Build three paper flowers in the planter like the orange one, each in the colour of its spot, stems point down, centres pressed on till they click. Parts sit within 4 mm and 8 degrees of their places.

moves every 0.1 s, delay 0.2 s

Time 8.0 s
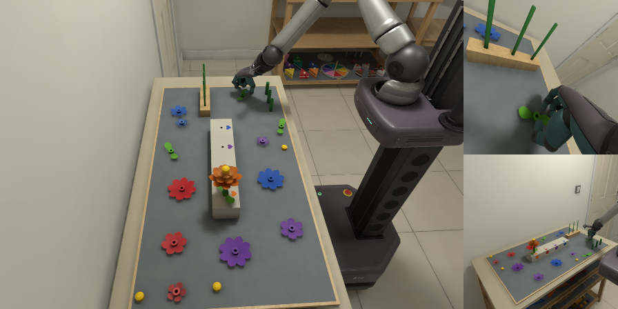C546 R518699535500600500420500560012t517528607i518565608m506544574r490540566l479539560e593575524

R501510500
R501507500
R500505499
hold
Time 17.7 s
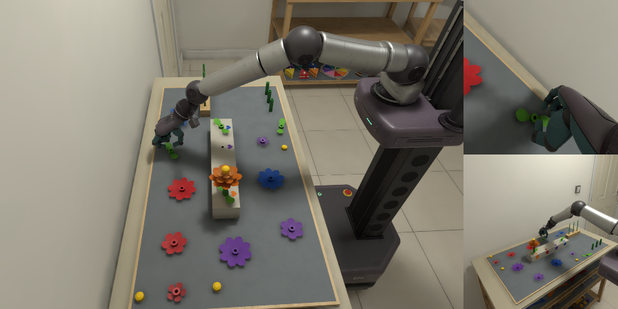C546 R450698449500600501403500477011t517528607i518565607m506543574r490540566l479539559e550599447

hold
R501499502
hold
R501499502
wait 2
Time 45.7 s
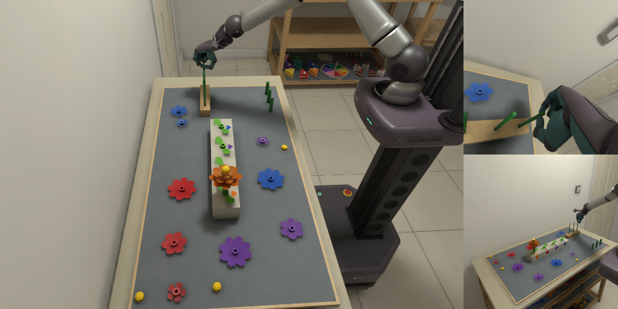C546 R476671537493600504411492545000t517535606i519554607m507543572r490540564l479539558e579573510

Rm500500497l501501498
Rt501503500i501497499m500500497r500501498
Rt501503499r499501498l500501498
R501498500i501496498m500501498
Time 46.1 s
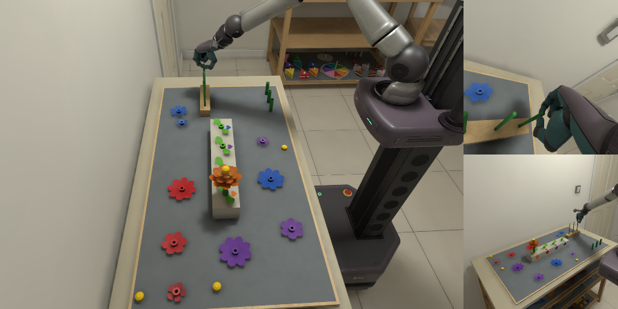C546 R476671537493600504411492545000t518535606i519554608m507543568r491541561l479540555e579573510

R501496500t500504499m500501498r499501498
R501493500r500501498l500500499
R501487499t500504498
R501478499m500500499l500501499
R501466499r500501499
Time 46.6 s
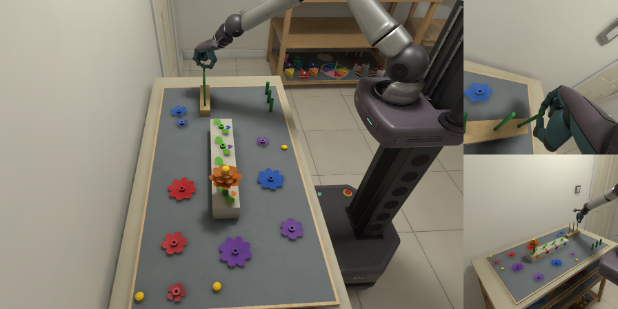C546 R476670537493600504411492546000t517535606i519553608m507544566r490542559l478541553e579573510

R501455499t501504498m500500499e515485501
R501446499l500500499e517482499
R502440497i501495498m500500499r500500499e517481497
R503439492e518480494
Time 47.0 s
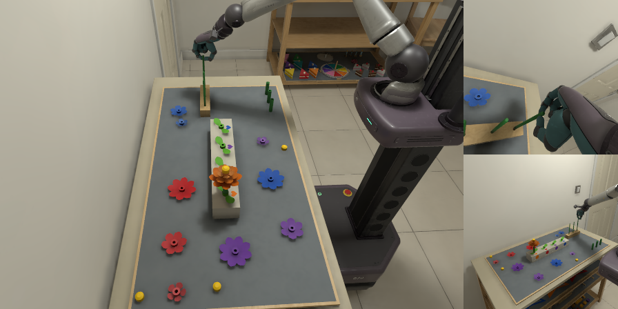C546 R476657537493600504411492546000t517535606i519553608m507544565r490543558l478541552e585567511

R505439484m500501499e517478489
R507446473t501505498r500501499e516476484
R510456461l500501499e515474478
R512471450i500495497m500500499e513474473
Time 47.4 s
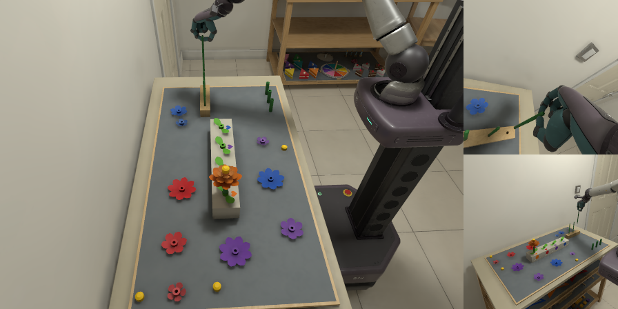C546 R477636534492600504411492546000t518535606i520553608m507545564r490542557l478541552e591559507

R514486443e511475470
R515500441e507478469
R515510440e504482469
R515518441i501496498e501486470
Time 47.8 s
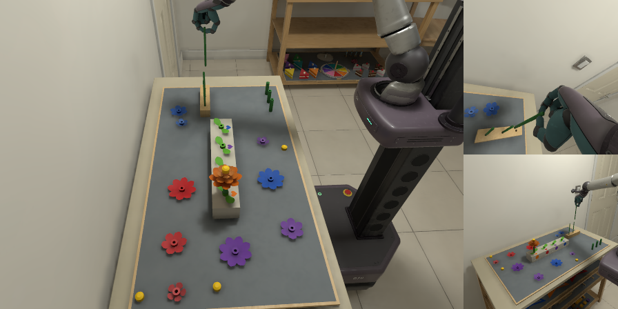C546 R481626516492600504411491546000t518535606i519553608m507545563r490543556l478542551e596550497

R515523443t500503499i500498499m500500501r500499501l501499501e498490471
R515526445m500499503r500499502l501499502e495493472
R514529446l501499502e492496473
R513529449m500499503r500499502e490498475
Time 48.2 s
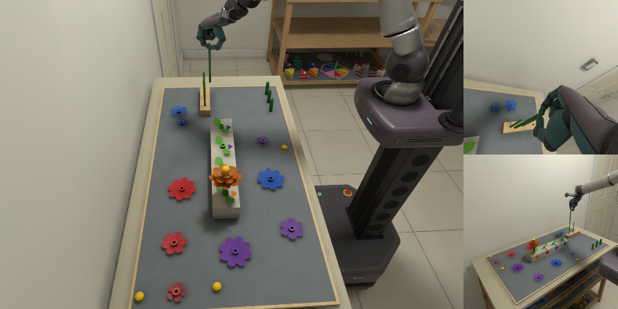C546 R486632497492600504411492546000t518535606i519553608m507545563r490543556l478542551e596546488

R512529454e488500477
R510524463e489502481
R508519473e491502486
R505513482e493502491
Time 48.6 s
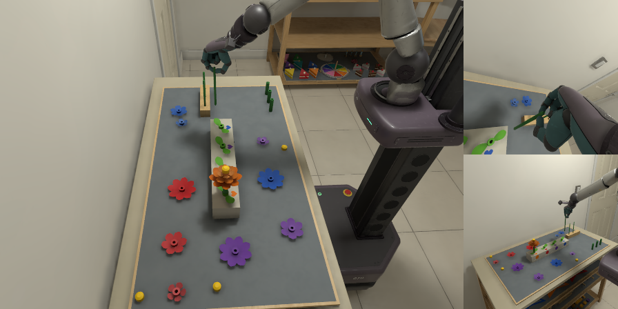C546 R490644476493600504411492545000t518535606i519553608m507544566r490542559l478541553e592545477

R504509488e495502494
R503506492e496502497
R502504495e497501498
Re498501499
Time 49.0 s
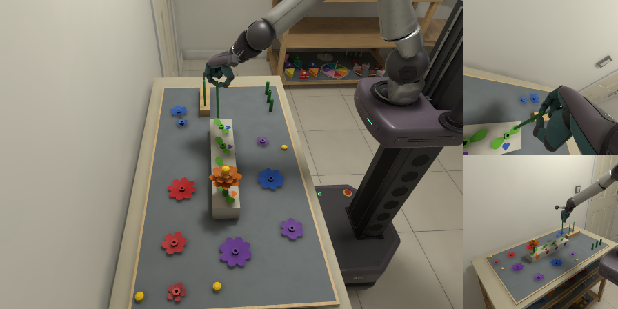C546 R492649470493600504411492546000t518535606i519553608m507544566r490541559l478541553e590546474

R501501499
hold
hold
hold
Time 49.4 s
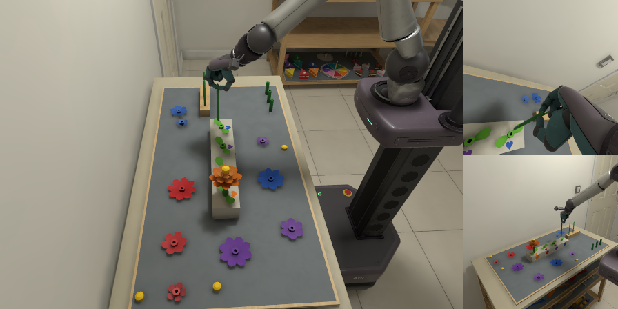C546 R492650469493600504411492545000t518535606i519553608m507544566r490541559l478541553e590546474

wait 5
R502499501
hold
hold
hold
R503503501
R505507501
R507509500
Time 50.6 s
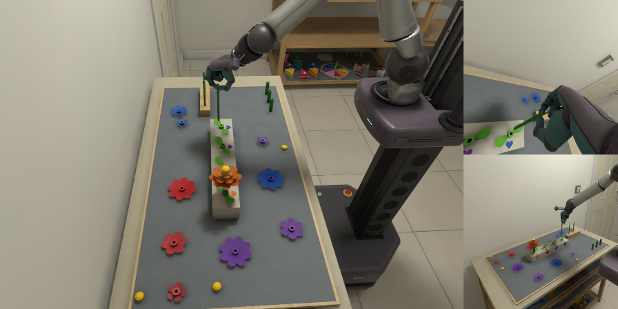C546 R492650469493600504411492545000t518535606i519553608m507544566r490541559l478541553e590546474

R507509500500499500500
R506507500
R504505500
hold
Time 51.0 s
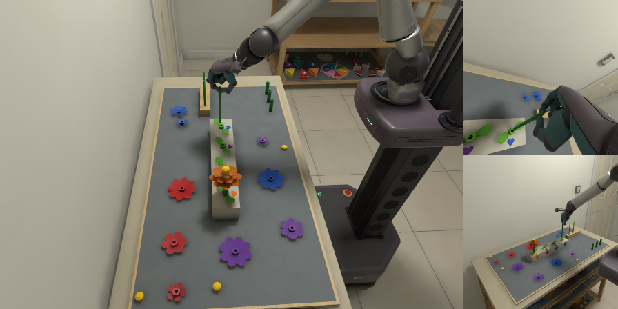C546 R494653469493600504411492545000t518535606i519553608m507544566r490541559l478541553e589546473

hold
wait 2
R501501501
R501502501
R501504501
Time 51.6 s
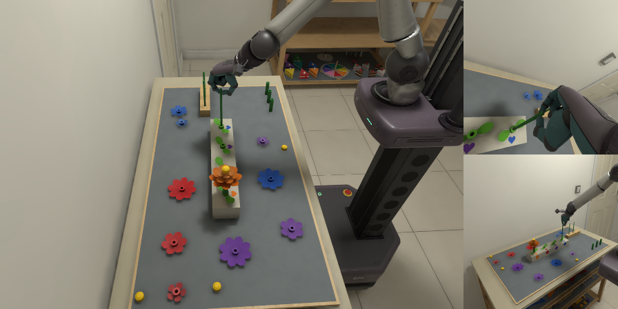C546 R495654469493600504411492545000t518535606i519553608m507544566r490541559l478541553e589546473

R501505501
R501506500
R501506499
R501506499
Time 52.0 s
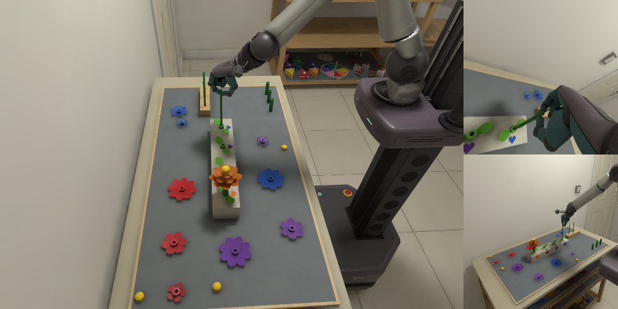C546 R495655469493600504411492545000t518535606i519553608m507544566r490541559l478541553e588547473

R501506499
R501506500
R501505500
R501503501
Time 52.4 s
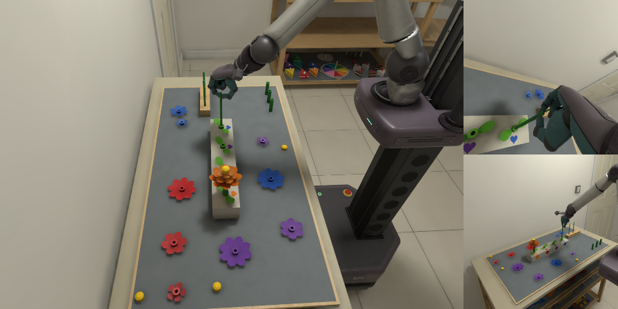C546 R495658468493600504411492545000t518535606i519553608m507544566r490541559l478541553e586548472

hold
hold
R501500500
R501505500
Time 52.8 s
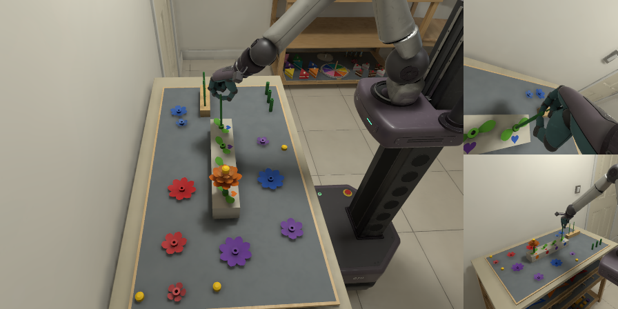C546 R495660468493600504411492545000t518535606i519553608m507544566r490541559l478541553e586548472

R501511500
R501517500
R501520499
R501516500
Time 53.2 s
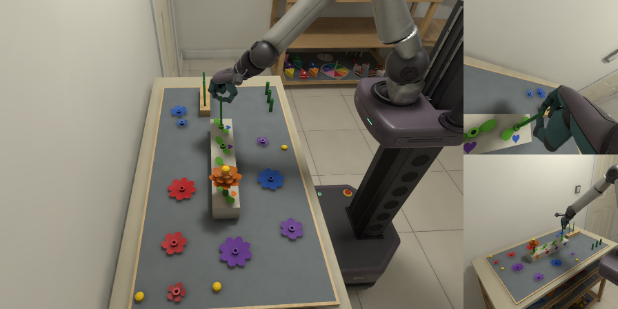C546 R495663468493600504411492545000t518535606i519553608m507544566r490541559l478541553e584549472

R501511500
hold
hold
hold
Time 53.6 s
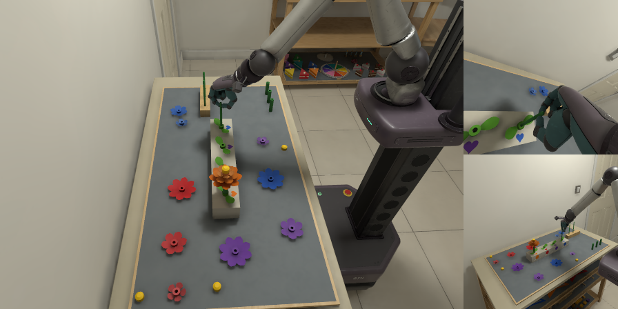C546 R495668468493600504411492545000t518535606i519553608m507544566r490541559l478541553e581552471

Rt500501499i500498499
Rt500499500i500499500
Rt500498500i500502500
R501500501t500496501i499505500
Rt500492501i499511499m500500502r500500502l500500501
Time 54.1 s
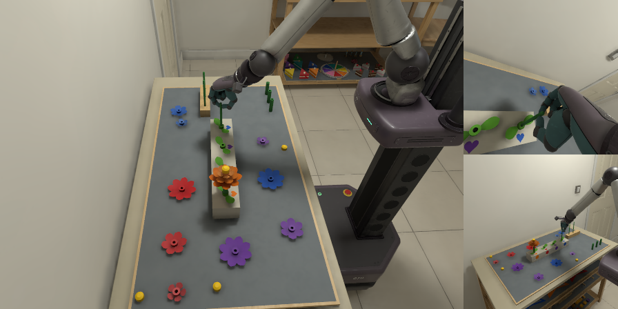C546 R495668468493600504411492545000t517535606i519554608m507544566r490541559l478541553e581552471

Rt500495500i499509499m500500505r500498503l500499504
Rt500500499i499505500m500500505r500498503
Ri500501500m500500505r500498503l500500503
Rt500502500r500500502l500500502
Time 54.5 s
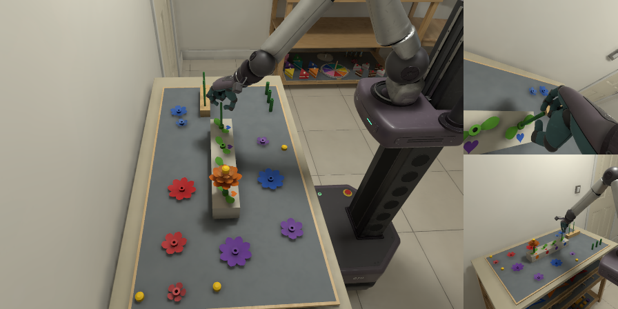C546 R495668468493600504411492545010t517528606i518564608m507544571r490540562l478540556e581552472

Rr500500502
R501497500r500500502
R501493500m499500501r500500502l500500501
R501486500r500501502l501499502
R501477501
